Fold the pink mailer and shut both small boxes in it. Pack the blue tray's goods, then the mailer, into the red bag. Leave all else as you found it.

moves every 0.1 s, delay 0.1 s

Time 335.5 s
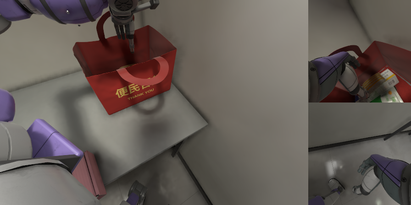C555 R554705175444580523573561470045t515517624i521577625m504577625r487577622e569580152 L476561368497599510533510406080t515501624i521406625m504405626r487405621e413517316 E532554

L504462493507504502500
L503476496504502501500
hold
L500499500
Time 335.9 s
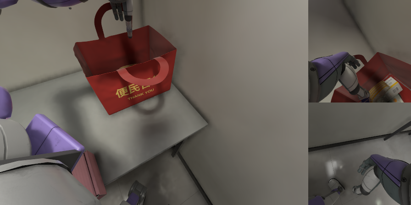C555 R554705175444580523573561470045t515517624i521577625m504577625r487577622e569581152 L477546366495598520527521406080t515501624i521406625m504405626r487405621e413514315 E532554

hold
L500500500
hold
hold
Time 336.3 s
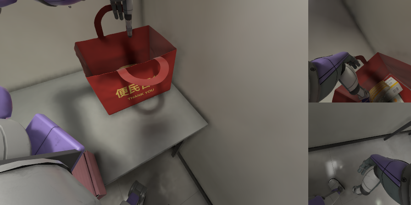C555 R554705175444580523573561470045t515517624i521577625m504577625r487577622e569581152 L477545365494598520527521406080t515501624i521406625m504405626r487405621e413514315 E532554

hold
hold
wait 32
L494501510499499500500
L487502519499497500500
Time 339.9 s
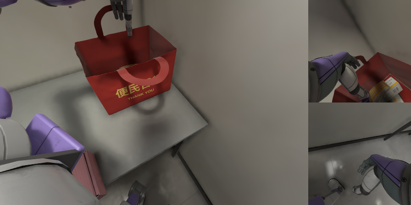C555 R554705175444580523573561470045t515517624i521577625m504577625r487577622e569581152 L477545366494598520527520406080t515501624i521406625m504405626r487405621e413514315 E532554

L485502523498496499500
L485502523498496499500
L485502523499496499500e499499499
L484502523499497500500
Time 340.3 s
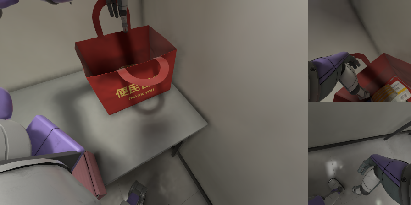C555 R554705175444580523573561470045t515517624i521577625m504577625r487577622e569581152 L470546376494598516533517407080t515501624i521406625m504405626r487405621e413515315 E532554

L485502522499497500500
L485502523499496499500
L486502522499496499500
L486502521499497499500
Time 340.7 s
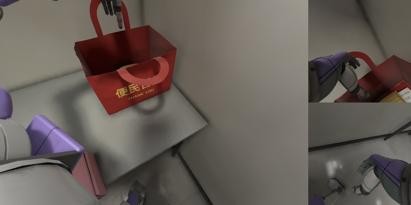C555 R554705175444580523573561470045t515517624i521577625m504577625r487577622e569580152 L464547386494599514538515409080t515501624i521406625m504405626r487405621e413515315 E532554

L492501513499498500500
hold
L500500500
L499500499501500500500
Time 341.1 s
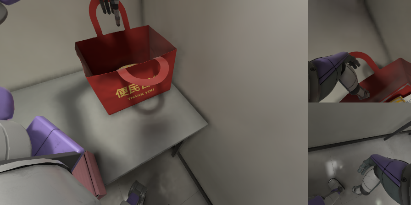C555 R554705175444580523573561470045t515517624i521577625m504577625r487577622e569580152 L461547390494599512540513409080t515501624i521406625m504405626r487405621e414515316 E532554

hold
L500500500
hold
hold
hold
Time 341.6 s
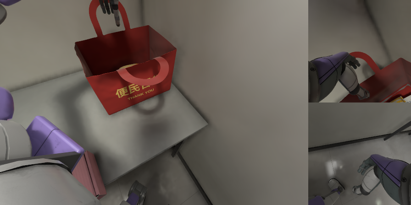C555 R554705175444580523573561470045t515517624i521577625m504577625r487577622e569580152 L461547390494599513540514410080t515501624i521406625m504405626r487405621e414515316 E532554

hold
hold
hold
hold
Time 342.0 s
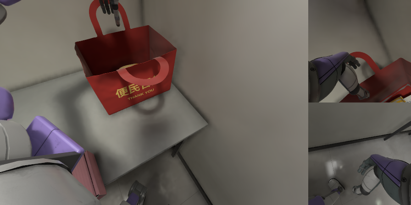C555 R554705175444580523573561470045t515517624i521577625m504577625r487577622e569580152 L461547390494599513540514410080t515501624i521406625m504405626r487405621e414515316 E532554

hold
hold
hold
hold
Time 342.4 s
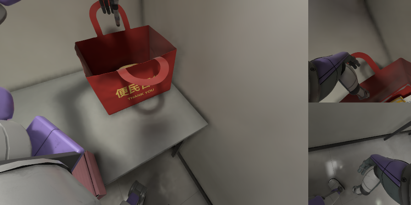C555 R554705175444580523573561470045t515517624i521577625m504577625r487577622e569580152 L461547390494599513540514410080t515501624i521406625m504405626r487405621e414515316 E532554

hold
hold
hold
hold
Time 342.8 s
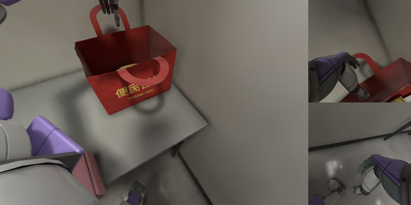C555 R554705175444580523573561470045t515517624i521577625m504577625r487577622e569580152 L461547390494599513540514410080t515501624i521406625m504405626r487405621e414515316 E532554

hold
hold
hold
hold
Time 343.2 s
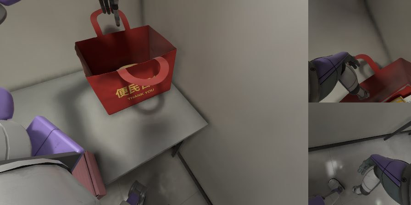C555 R554705175444580523573561470045t515517624i521577625m504577625r487577622e569580152 L461547390494599513540514410080t515501624i521406625m504405626r487405621e414515316 E532554

hold
hold
hold
hold
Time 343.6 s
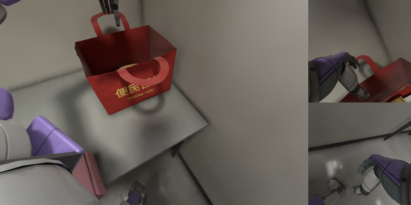C555 R554705175444580523573561470045t515517624i521577625m504577625r487577622e569580152 L461547390494599513540514410080t515501624i521406625m504405626r487405621e414515316 E532554

hold
hold
hold
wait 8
L512500481507500503500
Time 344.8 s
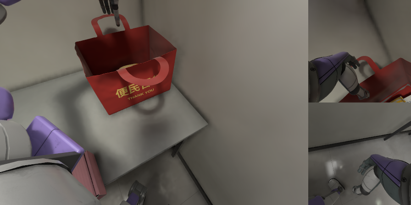C555 R554705175444580523573561470045t515517624i521577625m504577625r487577622e569580152 L461547390494599513540514410080t515501624i521406625m504405626r487405621e414515316 E532554

L524501461514500507500e497500498
L529501452517500508500e502498501
L527501455516500507500e509497505
L517502472509500504500
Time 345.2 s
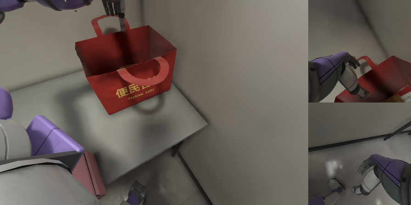C555 R554705175444580523573561470045t515517624i521577625m504577625r487577622e569581152 L468547378487595529539532414080t515501624i521406625m504405626r487405621e413515316 E532554

hold
L501500499500500500500
hold
hold
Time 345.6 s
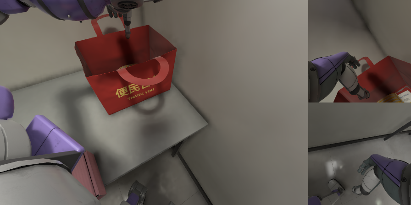C555 R554705174444580523573561469045t515517624i521577625m504577625r487577622e569580151 L472547371484591537538541417080t515501624i521406625m504405626r487405621e416514317 E532554

hold
hold
B497498504
B490494511
B481489521
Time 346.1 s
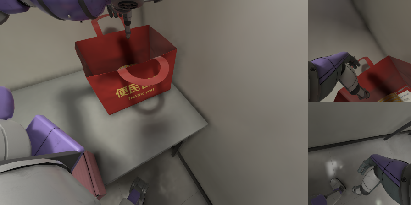C555 R554705174444580523573561469045t515517624i521577625m504577625r487577622e569580151 L473547371484591537538540417080t515501624i521406625m504405626r487405621e416514316 E532554

B473484530
B466479538
L500500499 B459474546
B454470552
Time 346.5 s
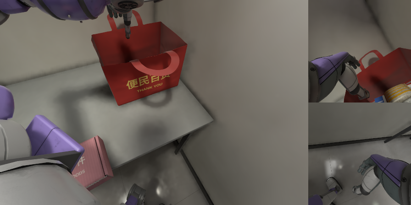C555 R554705174444580523573561469045t515517624i521577625m504577625r487577622e569580151 L473548371484591537538540417080t515501624i521406625m504405626r487405621e416514316 E532554

B449467557
B446465562
B444464564
B444464564
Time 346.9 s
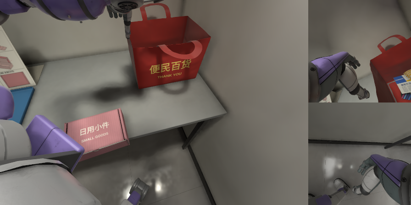C555 R554705174444580523574561469045t515517624i521577625m504577625r487577622e569580151 L473548371484591537538540417080t515501624i521406625m504405626r487405621e416514317 E532554

B443462566
B446464563
B448466560
B452469555
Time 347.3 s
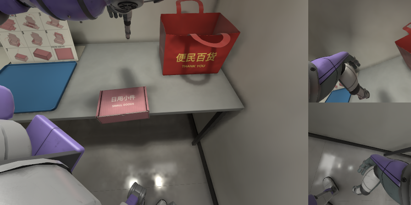C555 R554705175444580523574561470045t515517624i521577625m504577625r487577622e569580152 L473547371484591537538541417080t515501624i521406625m504405626r487405621e416514317 E532554

B455471551
B461475544
B468480537
B476485528
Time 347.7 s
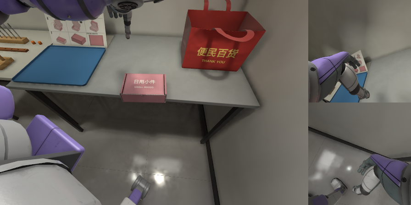C555 R554705175444580523573561470045t515517624i521577625m504577625r487577622e569580152 L473547371484591537537541417080t515501624i521406625m504405626r487405621e416514317 E532554

B483490519
L500501502 B491495510
hold
hold
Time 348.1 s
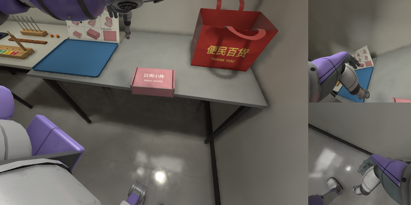C555 R554705175444579523573561470045t515517624i521577625m504577625r487577622e569580152 L473547371484591538537541417080t515501624i521406625m504405626r487405621e415514317 E532554

hold
hold
hold
hold
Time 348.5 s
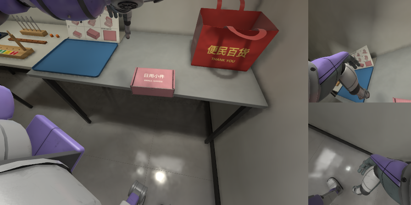C555 R554705175444580523573561470045t515517624i521577625m504577625r487577622e569580152 L472547371484591537538541417080t515501624i521406625m504405626r487405621e415514317 E532554

hold
hold
hold
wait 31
L516515498506505499500
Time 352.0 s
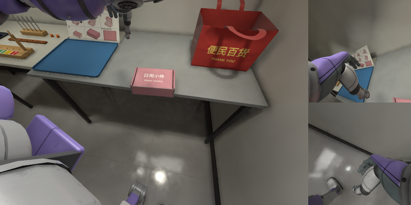C555 R554705175444580523573561470045t515517624i521577625m504577625r487577622e569580152 L472547371484591537538541417080t515501624i521406625m504405626r487405621e415514317 E532554

L532529496511510499500t500506501i500494501m500494500r500495500
L539534496513512499500t500509500i500492501m500491500r500491500
L539535495514512498500r500493500
L537535494513512498500i500498499e526513513
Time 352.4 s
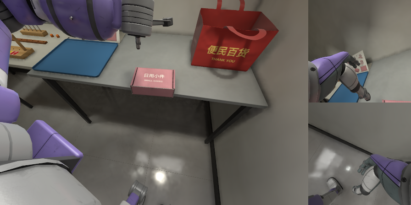C555 R554705175444580523573561469045t515517624i521577625m504577625r487577622e569580152 L484557370490586551528551419092t515507625i521399626m504400626r487400621e421518320 E532554

L536535493513513498500
L532532490514512498500
L528532485514512497500
L521529478513513497500i500496499
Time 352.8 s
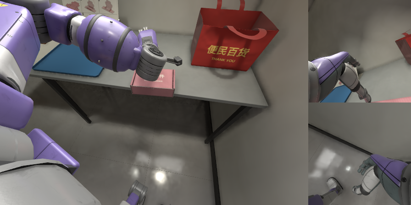C555 R554704174444580523573561469045t515517624i521577625m504577625r487577622e569580151 L500571367503573568516567427095t515510624i521401626m504397626r487397621e433526326 E532554

L514528469513513497500e508536499
L506528462514511498500e501546494
L499528462515508498500e499549490
L496531466516506499500e498553484
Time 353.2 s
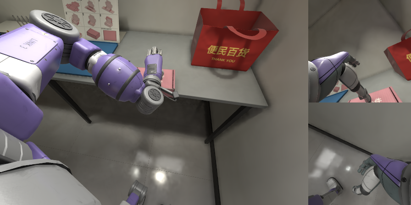C555 R554705175444580523573561470045t515517624i521577625m504577625r487577622e569580152 L507583355519558579506580440095t515510624i521397625m504397626r487397621e438541325 E532554

L494533473517502501500e494557477
L491535480518499502500e493557470
L491535485518497503500e495551468
L491534489518496504500e498545467
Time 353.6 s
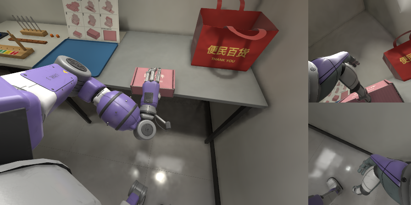C555 R554705175444580523573561469045t515517624i521577625m504577625r487577622e569580152 L505597342523536590504592462095t515510624i521397625m504397626r487397621e436565316 E532554

L490535490518495504500e502542465
L490534491517495503500e506538464
L492531492515495503500e508534465
L495519495509497502500e506521478
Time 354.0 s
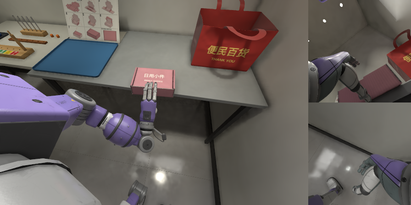C555 R554705175444580523573561469045t515517624i521577625m504577625r487577622e569580152 L500611338515512598501599488095t515510624i521397625m504397626r487397621e437584301 E532554

L497507498503499501500
hold
hold
hold
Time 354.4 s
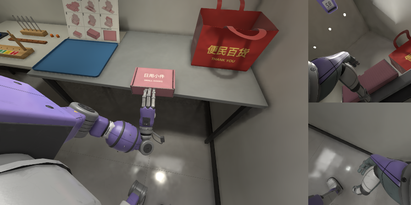C555 R554705174444580523573561469045t515517624i521577625m504577625r487577622e569580151 L499615337512504599499600496095t515510624i521397625m504397626r487397621e438589295 E532554

hold
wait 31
L502501512t500495501i500502501m500503500r500504500e501501499
L503501523t500494501i500504501m500504500r500505500e502502498
L502501525i500504500m500504500e501502497
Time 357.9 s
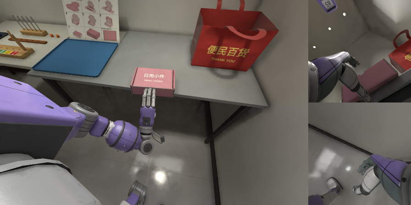C555 R554705175444580523573561470045t515517624i521577625m504577625r487577622e569580152 L499616339512504599499600496095t515508624i521398625m504397626r487398621e438589295 E532554

L502501521t500501500i500501500m500499500e501503496
L502501517t500494501i500502500m500501500e502503497
L501500513t500499500i500501500m500502500e502502499
L501500513t500496501i500502501m500502500e502501500
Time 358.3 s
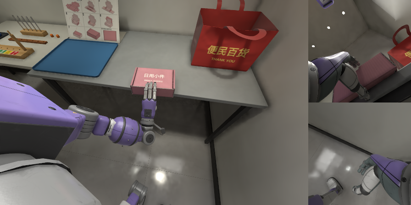C555 R554705175444580523573561470045t515517624i521577625m504577625r487577622e569580152 L500616349512504599499600496088t515504625i521401626m504400626r487401621e439590294 E532554

L501500512t500488501i500507501m500504500e502501499
L501500507t500479501i499512501m500506500
hold
Lt500514498i500493499m500498500
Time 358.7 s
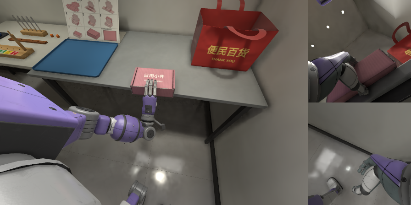C555 R554705175444580523573561469045t515517624i521577625m504577625r487577622e569580152 L501616353512504599499600496068t515491627i521410627m504405626r487401621e440591293 E532554

Lt500520497i501489498
Lt500520496
Lt500506499i500497499
Lt500499500
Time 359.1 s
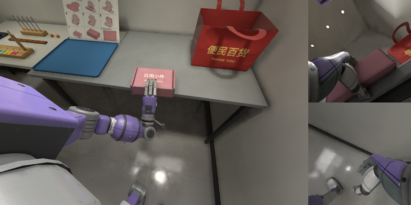C555 R554705175444580523573561470045t515517624i521577625m504577625r487577622e569580152 L501616353512504599499600496087t515506624i521403626m504403626r487401621e440591294 E532554

Lt500492501i500504500m500503500r500505500
Li500505500m500505500r500506500
Lt500494500i500505500r500506500
Lt500495500i500505500m500505500r500506500
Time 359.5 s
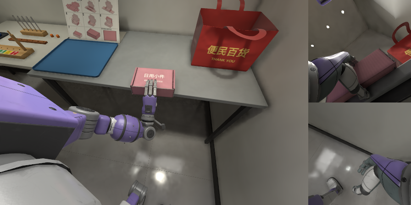C555 R554705175444580523573561470045t515517624i521577625m504577625r487577622e569580152 L501616353512504599499600496080t515501624i521406625m504406626r487406621e440591294 E532554

Lt500495500i500505500m500505500r500506500
Lt500495500i500505500m500505500r500506500
Lt500495500i500505500m500505500r500506500
Lt500495500i500505500m500505500r500505500
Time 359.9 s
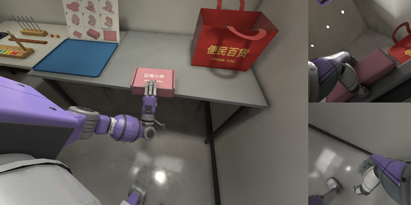C555 R554705175444580523573561470045t515517624i521577625m504577625r487577622e569580152 L501616353512504599499600496068t515495624i521412625m504412626r487413621e440591294 E532554

Lt500496500i500505500m500505500r500505500
Lt500496500i500505500m500505500r500501500
Lt500498500i500501500m500501500
Lt501487499i500506500m500503499r500502500
Lt501476497i500512499m500506498r500503500
Lt502470495i500516498m500509498r501505500
hold
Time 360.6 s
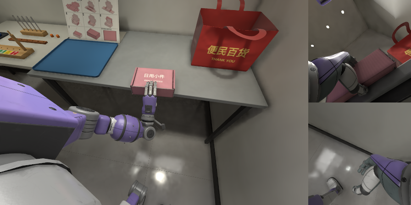C555 R554705175444580523573561470045t515517624i521577625m504577625r487577622e569580152 L501616353512504599499600496056t515489624i521418625m504417625r488418621e440591294 E532554

Lt502470495i499518498m500511499
hold
Lm500510498
Lt502469494
hold
hold
hold
hold
hold
hold
hold
hold
hold
hold
hold
hold
hold
hold
hold
hold
hold
hold
hold
hold
hold
hold
hold
hold
hold
hold
hold
hold
hold
Lt501469494r499505499
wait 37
L500492500
L500483501
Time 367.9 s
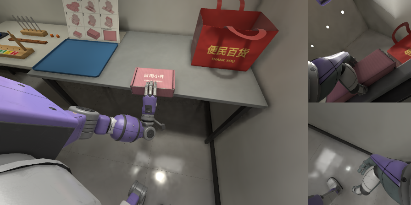C555 R554705175444580523573561470045t515517624i521577625m504577625r487577622e569580152 L501616353512504599499600496056t515490624i520418625m504418625r487418621e440591294 E532554

L503477505499502501500
L508474509498505503500
L514470516496508506500
L518469520495510508500
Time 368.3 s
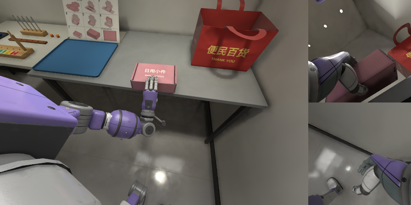C555 R554705175444580523573561470045t515517624i521577625m504577625r487577622e569580152 L502607355515506599497600494056t515490624i520418625m503418625r486418621e434586297 E532554

L512480514497507506500t500469494m501509499r501504500
L505492505499503502500
hold
hold
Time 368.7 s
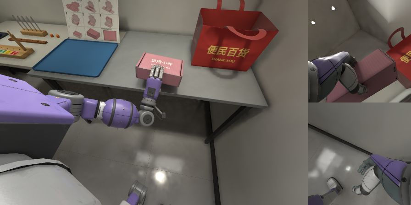C555 R554705174444580523573561469045t515517624i521577625m504577625r487577622e569580152 L508599361523513596488599489056t515490624i520418626m504418626r487418621e429580302 E532554

hold
hold
hold
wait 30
L509486511497505504500
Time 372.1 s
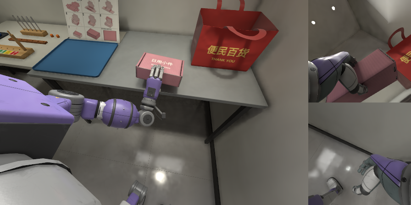C555 R554705175444580523573561470045t515517624i521577625m504577625r487577622e569580152 L508599361524513596488599489056t515490624i520418626m504418626r487418621e429580302 E532554

L518471522494511508500e489473519
L522465526493513509500e488468521
L522466525493512510500e490470518
L523464525493513510500e493469517
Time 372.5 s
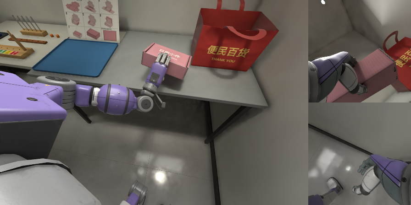C555 R554705174444580523573561469045t515517624i521577625m504577625r487577622e569580151 L516588369535525590475595484056t515490624i520418626m504418626r487418621e426571308 E532554

L522464525493513510500
L519463523491511510500
L516459521489510510500
L509459513487507509500e495464512
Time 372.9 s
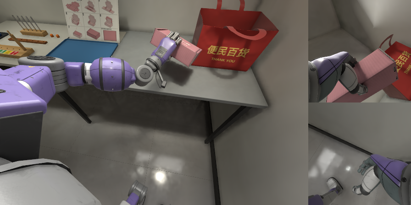C555 R554705174444580523573561469045t515517624i521577625m504577625r487577622e569580151 L526573379544542579458588478056t515490624i521418626m504418626r487418621e424558315 E532554

L503458506486504508500e494458511
L497460499485501507500
L492464495484498507500
L488467492484496507500
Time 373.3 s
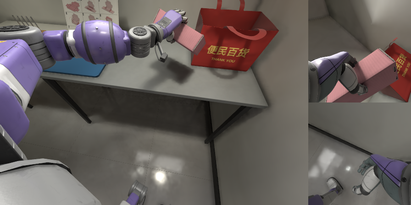C555 R554705175444580523573561470045t515517624i521577625m504577625r487577622e569580151 L526557381541563566447575462056t515490624i521418626m504418626r487418621e421541319 E532554

L486469489484494506500
L485471488484494506500
L484470488484494506500
L484471488484493506500
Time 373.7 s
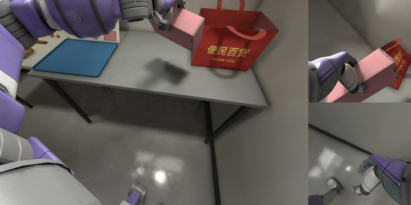C555 R554705175444580523573561470045t515517624i521577625m504577625r487577622e569580151 L519544376529581552444558441056t515490624i521418626m504418626r487418621e418528319 E532554

L485472488484493506500
L485471489484494506500e506477500
L484470489484494506500e508477501
L485471489485493506500t499469494i501517497e510480502
